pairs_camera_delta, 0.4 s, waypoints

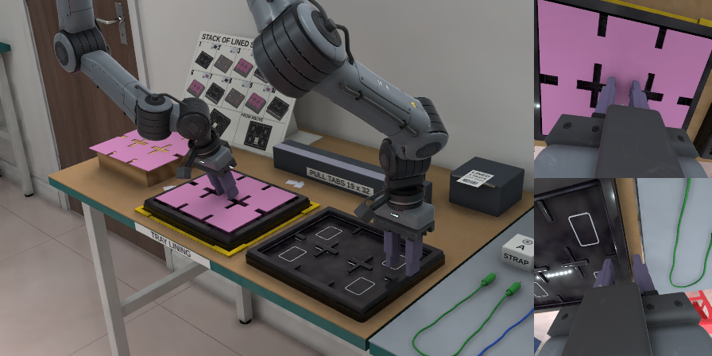R 242 151 1231, 7 90 43, 68 27 -68, 32. L -91 28 1568, 30 73 61, 71 26 -66, 26. Base. Camera 732, -7 -90 -42

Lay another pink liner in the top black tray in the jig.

R: position x=+0 y=+0 z=+0 | L: position x=+0 y=+11 z=+5 rotation rx=-0.4 ry=+0.0 rz=+0.1 grip=-2
